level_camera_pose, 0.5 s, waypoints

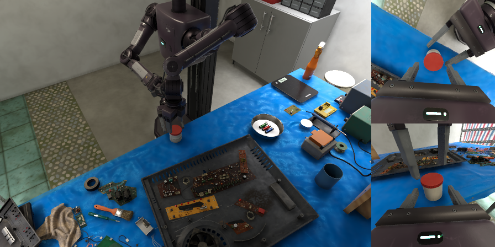R -55 787 714, 26 29 -92, -96 0 -27, 76. L -46 731 683, 0 100 0, 53 0 85, 72. Camera 1569, 0 73 69, 100 0 0
R486697428526529408404500473076 L489683421500600500553500585072

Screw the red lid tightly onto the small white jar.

R483684441526529408404500473076 L489669421500600500553500585072
